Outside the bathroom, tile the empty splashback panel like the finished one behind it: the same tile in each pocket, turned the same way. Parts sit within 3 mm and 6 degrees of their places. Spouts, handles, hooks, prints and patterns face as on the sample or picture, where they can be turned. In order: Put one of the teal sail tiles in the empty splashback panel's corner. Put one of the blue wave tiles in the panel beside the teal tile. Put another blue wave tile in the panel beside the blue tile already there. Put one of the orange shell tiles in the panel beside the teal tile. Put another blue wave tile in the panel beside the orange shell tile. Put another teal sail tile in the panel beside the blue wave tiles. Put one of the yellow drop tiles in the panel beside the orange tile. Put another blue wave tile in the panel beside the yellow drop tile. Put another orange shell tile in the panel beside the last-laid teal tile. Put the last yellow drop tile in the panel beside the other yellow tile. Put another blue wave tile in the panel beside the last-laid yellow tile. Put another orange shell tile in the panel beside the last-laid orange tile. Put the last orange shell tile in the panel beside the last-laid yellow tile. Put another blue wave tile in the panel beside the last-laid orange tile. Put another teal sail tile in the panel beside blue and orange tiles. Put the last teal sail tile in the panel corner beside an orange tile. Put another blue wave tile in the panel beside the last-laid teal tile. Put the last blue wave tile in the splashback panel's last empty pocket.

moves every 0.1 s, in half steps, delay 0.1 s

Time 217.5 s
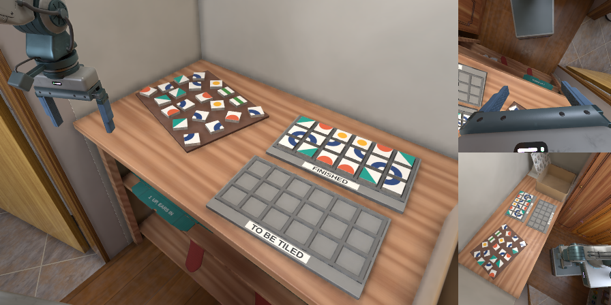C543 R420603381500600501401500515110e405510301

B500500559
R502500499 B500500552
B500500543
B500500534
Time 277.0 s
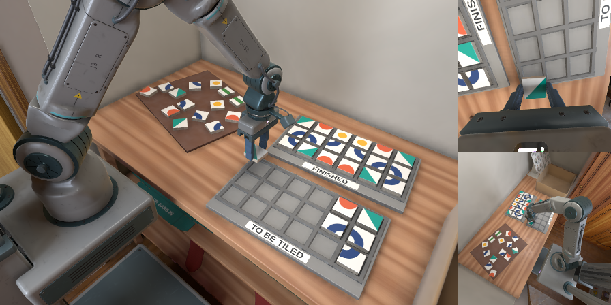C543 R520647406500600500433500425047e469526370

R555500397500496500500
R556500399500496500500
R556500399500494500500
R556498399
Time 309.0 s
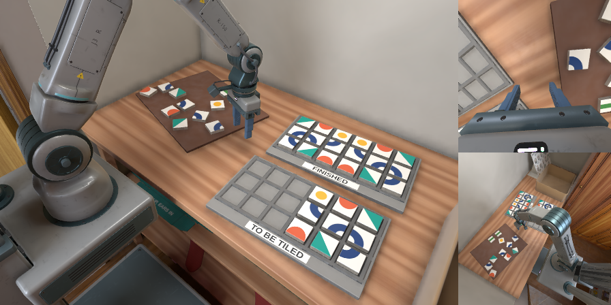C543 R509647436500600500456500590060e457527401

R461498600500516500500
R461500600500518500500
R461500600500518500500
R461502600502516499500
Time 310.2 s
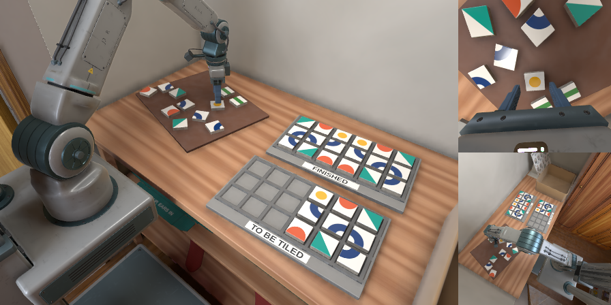C543 R489650486500600500487500599060e447540429

hold
R500504500
R499522498
R499540498
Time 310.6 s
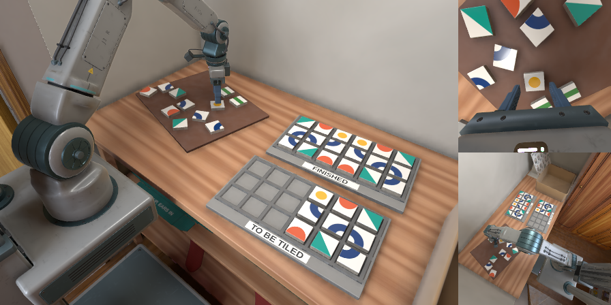C543 R489651486500600500488500599060e447540429

R500540500
R500528500
R500514500
R500506500
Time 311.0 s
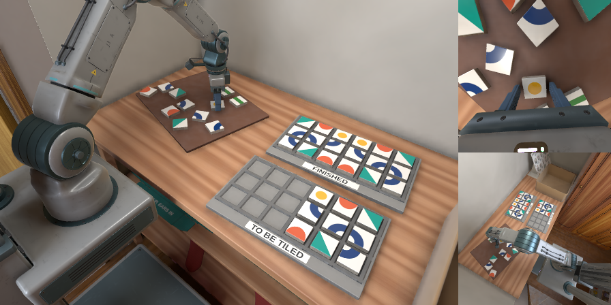C543 R489658485500600500488500599060e448544431

hold
R500500500500500500460
R500500500500500500460
R500500500500500500460
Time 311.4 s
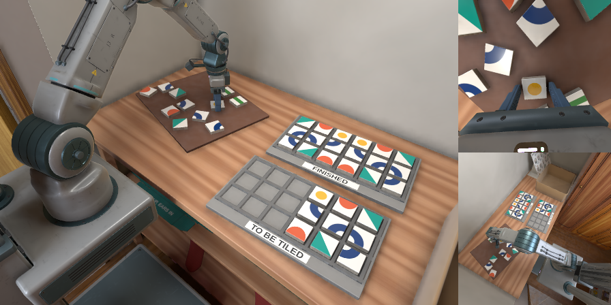C543 R489659485500600500488500599047e448544432

R500500500500500500490
R500498500500500500490
R502484499500500500490
R503468497
R511454480502504499500
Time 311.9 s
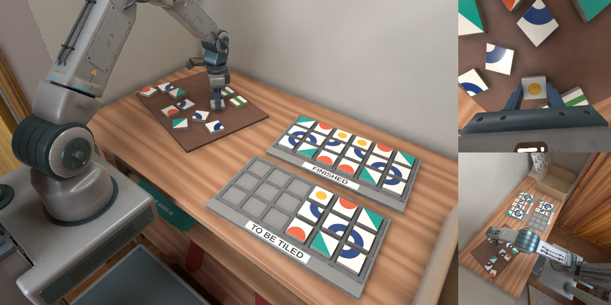C543 R489657485500600500488500599047e448544431

R524450460500512500500
R539458432501516502500
R551474414501518502500
R557490403500520500500
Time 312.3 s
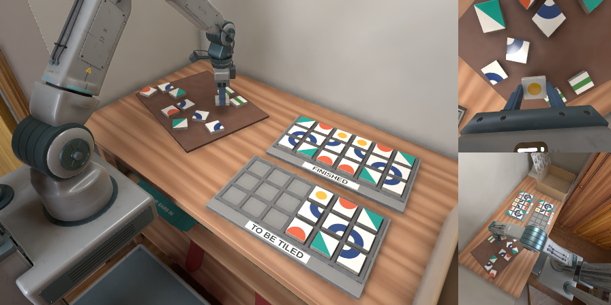C543 R495648475500600500496500600047e448537424

R558496400498520501500
R557498401498520501500
R558498400500520500500
R557498403499520498500
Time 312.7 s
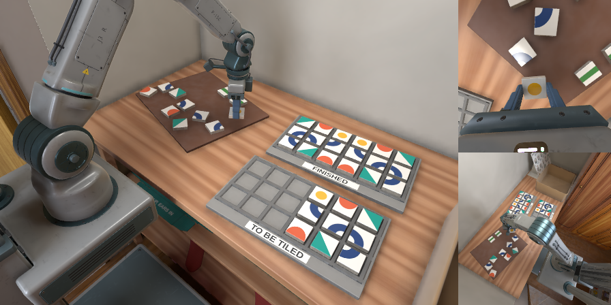C543 R507647454499600500511500599047e453532415

R557500403499520498500
R557500403500520500500
R558498400500520500500
R558498400498520501500
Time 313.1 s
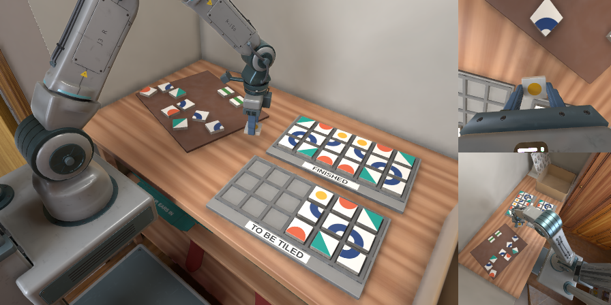C543 R520647434500600500525500597047e459531407

R557498403498520501500
R557500403500520500500
R558500400500520500500
R557500401500520500500
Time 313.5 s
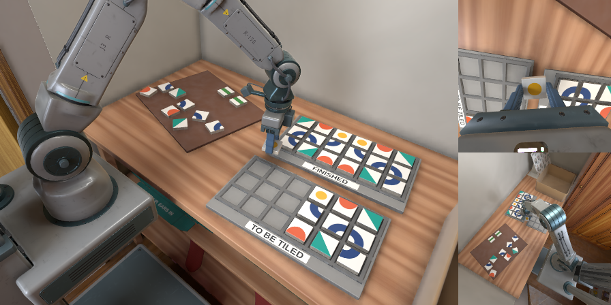C543 R532647413500600500539500592047e466532400

R556502405499520498500
R551506414499520498500
R543512426500518500500
R531516448500516500500
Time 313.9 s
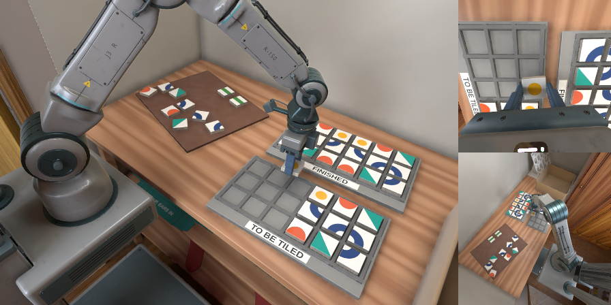C543 R544648394500600500552500585047e474535393

R519516468500512500500
R507510486499508498500
R503504497
hold
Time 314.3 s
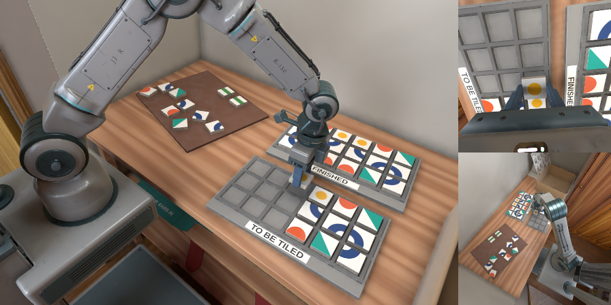C543 R547651388500600500559500581047e478538390

hold
R500520500
R498540501
R498540501
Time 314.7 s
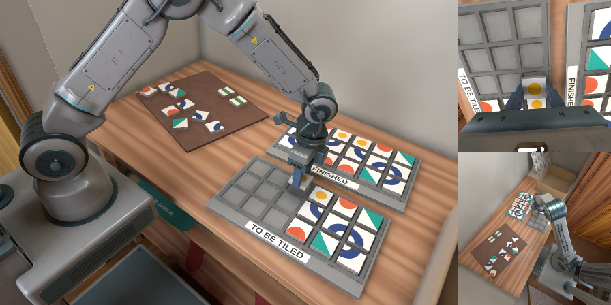C543 R547653388500600500559500581047e479539391

R500526500
R500514500
R500506500501500502510
R500502500500500500504
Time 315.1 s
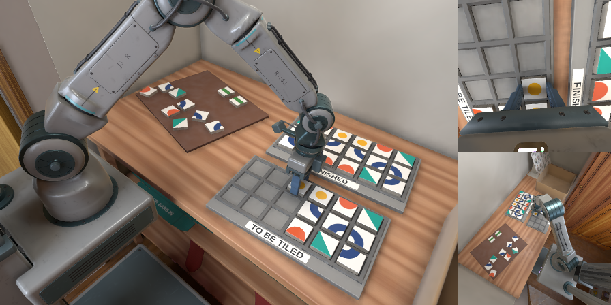C543 R547658388500600500559500581055e482542391

R500500500
R498486501
R497472503500498500500
R485458517500490500500
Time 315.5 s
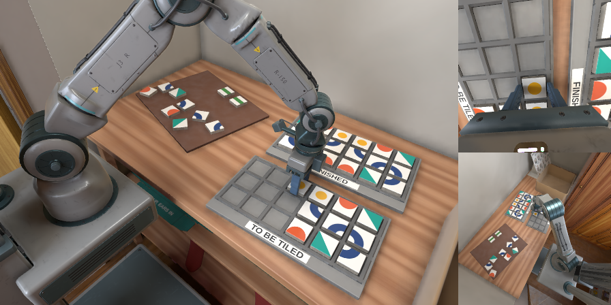C543 R547657388500600500559500581051e481541391

R469454534501482502500
R450462557501476502500
R436476572500472500509
R431490580500468500500
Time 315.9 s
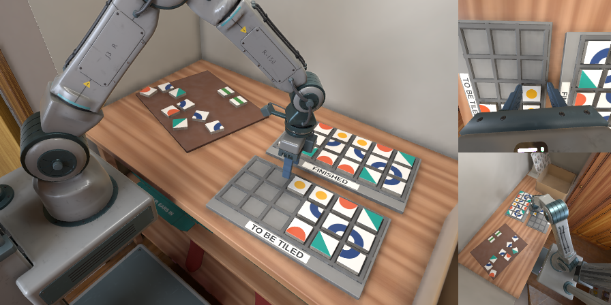C543 R539649397500600500547500588051e474535392

R429496581500468500500
R429498581500470500500
R429498581500470500500
R428498582501470502500
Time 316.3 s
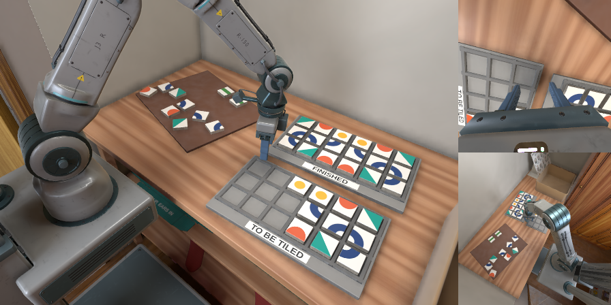C543 R522648416500600500523500597060e462528398

R429498581501468502500
R429498581500468500500
R428498582500470500500
R429498581500470500500
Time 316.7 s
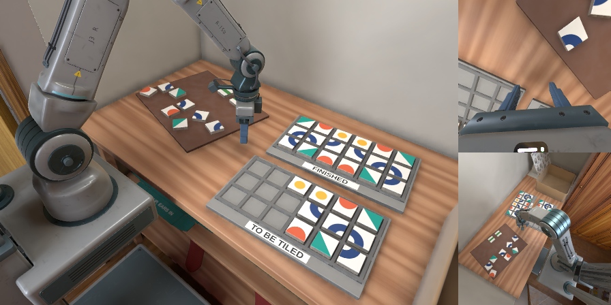C543 R509647431500600500503500600060e456526402

R429500581500470500500
R429500579500470500500
R428498582501468502500
R429498581501468502500
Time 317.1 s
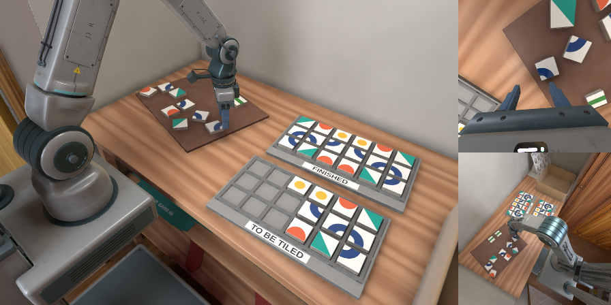C543 R494647448500600500481500598060e449525407

R429498581500470500500
R429498581500470500500
R429500581500468500500
R429502581501470502500e484514530
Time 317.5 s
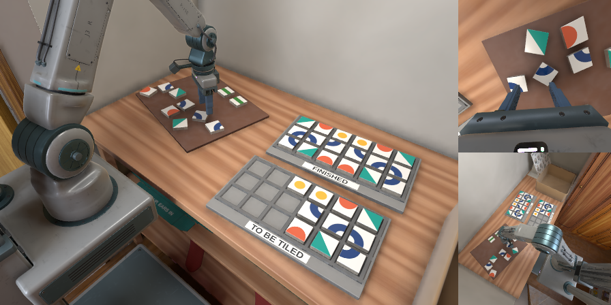C543 R479647465500600500459500591060e443527413

R429502581501470502500e484516530
R436506572500470500500e485518532
R447510561500470500500
R464516543502474499500
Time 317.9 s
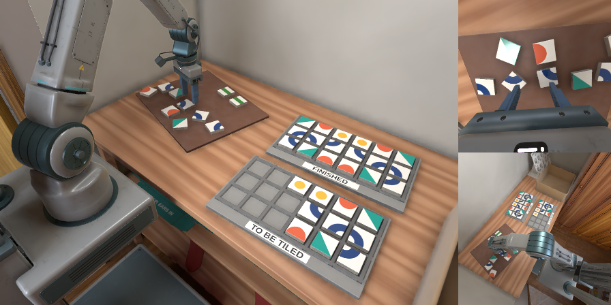C543 R464648481500600499439500580060e439530420

R478518524502480499500
R489512511500488500500
hold
hold
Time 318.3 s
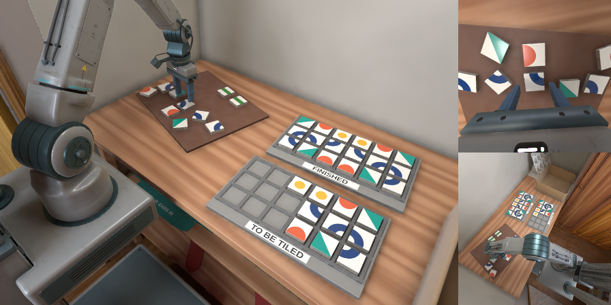C543 R460651486500600500430501571060e438533425

hold
hold
hold
R499522498
R499542498500502500500
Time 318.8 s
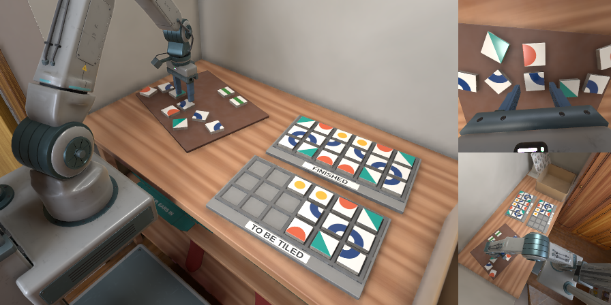C543 R460652486500600500430500571060e439534425

R499542498
R500526500
R501514497
R502508499
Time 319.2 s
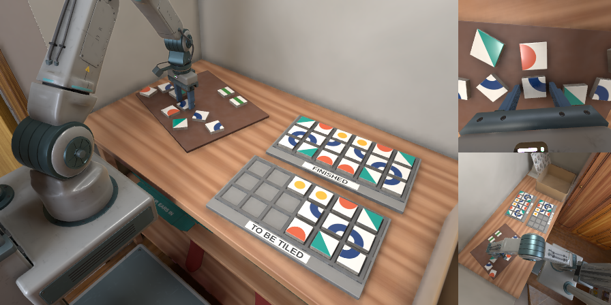C543 R460658486500600500431500572060e440537428

hold
hold
R500500500500500500460
R500500500500500500460
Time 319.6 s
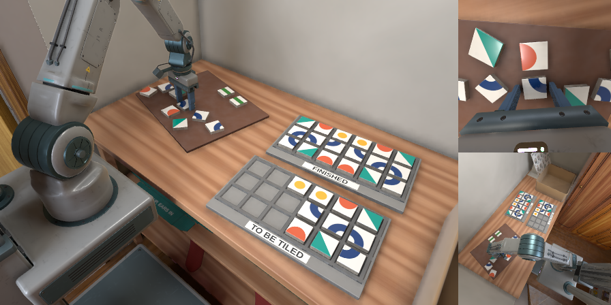C543 R460659486500600500431500572060e440537428

R500500500500500500460
R500498500500500500490
R500496500501500502490
R500484500501500502490
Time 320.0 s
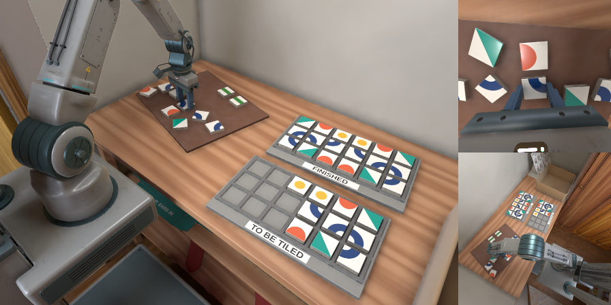C543 R460659486500600500431500572047e440537429

R503470497500502500500
R510456483500508500500
R523450462500518500500
R544458439500526500500
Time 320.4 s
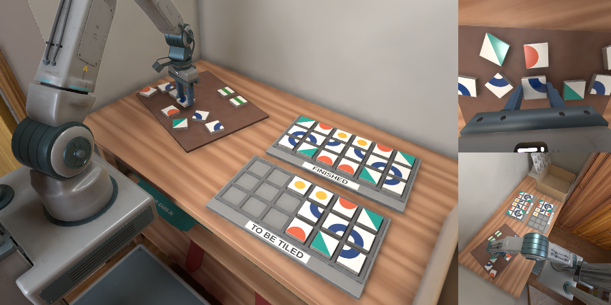C543 R462652483500600500433500575047e439534425

R557474418500530500500
R564488409500530500500
R566496408500530500500
R564498409500530500500
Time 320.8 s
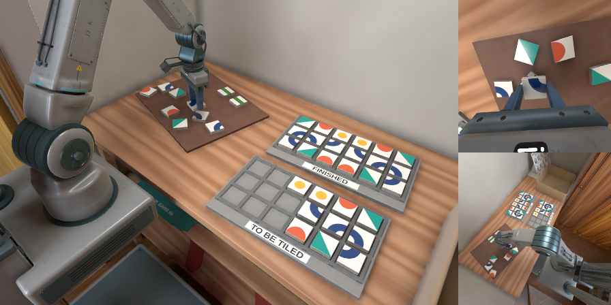C543 R474647466500600500451499587047e441527415

R564500409500530500500
R563498407497530499500
R563500407497532499500
R562498410500532500500
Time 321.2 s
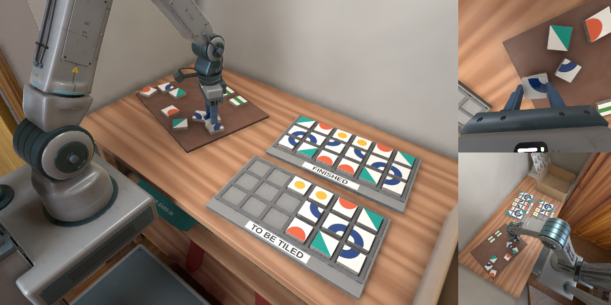C543 R489647445500600500474500597047e447523405

R564498409500530500500
R563500407500530500500
R564500409500530500500
R564498409500530500500
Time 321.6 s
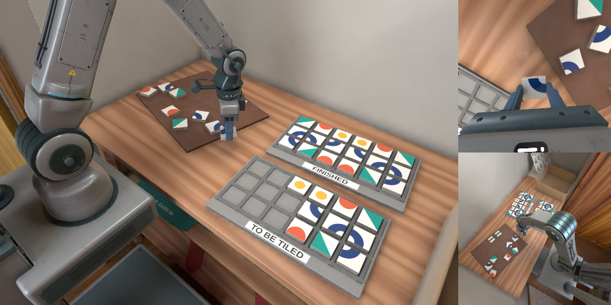C543 R501647428500600500494500600047e451523399

R564498409498532501500
R564500409497532499500
R564500409499530498500
R564500409500530500500
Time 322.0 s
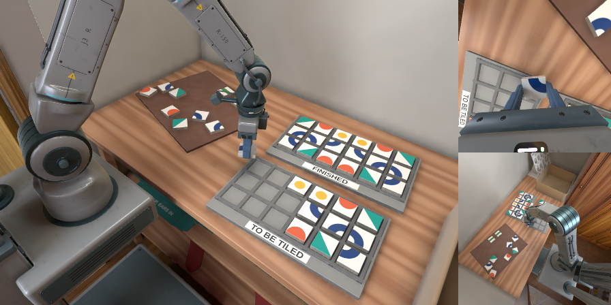C543 R515647409500600500517500599047e457524394

R564500409500530500500
R564502409500530500500
R562502410499530498500
R555506419499532498500
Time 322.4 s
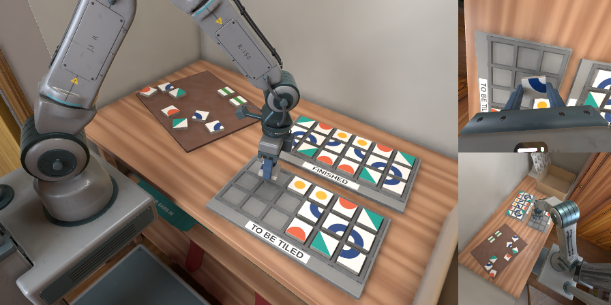C543 R530647387500600500541500591047e467528386

R548510433500530500500
R532516452500526500500
R520518470500518500500
R510512487499510498500
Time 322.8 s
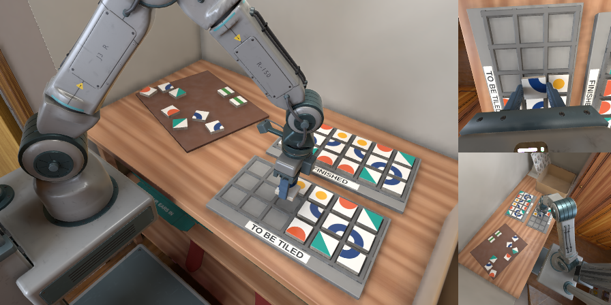C543 R538650376500600500556500583047e473531384

hold
hold
hold
hold
R498518501
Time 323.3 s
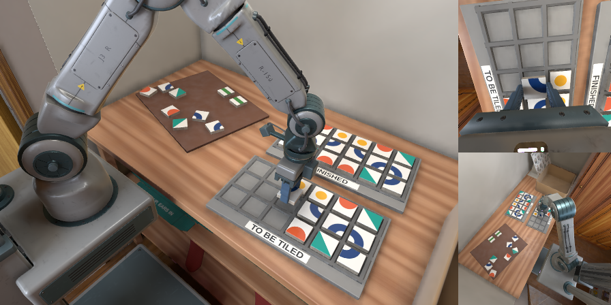C543 R538651376500600500558500581047e475533384

R498536501500502500500
R498538501
R500528500
R499514498
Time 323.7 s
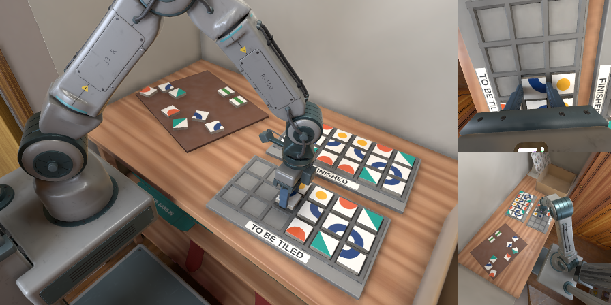C543 R538657376500600500559500581047e478536384

R499506498500500500510
R500502500500500500504
R498498501
R500486500
